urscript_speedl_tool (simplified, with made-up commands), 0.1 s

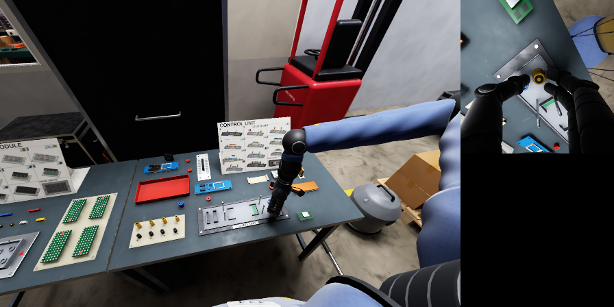R 210 718 410, -2 100 -3, -49 -4 -87, 27, tips 0 -25 177, 15 24 178, -15 25 178. Base. Head -12 43. Camera 776, 0 68 73, 100 0 0

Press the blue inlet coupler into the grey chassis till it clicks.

speedl(in_tool([-0.022, 0.023, -0.177, 0.00, 0.00, 0.00]), a=5)
rq_move(201)
set_thumb([0.000, -0.040, 0.004])
set_index([0.000, 0.028, 0.001])
set_middle([0.000, 0.031, -0.001])
set_base([0.000, 0.000, 0.00])
set_head([0.00, 0.00])
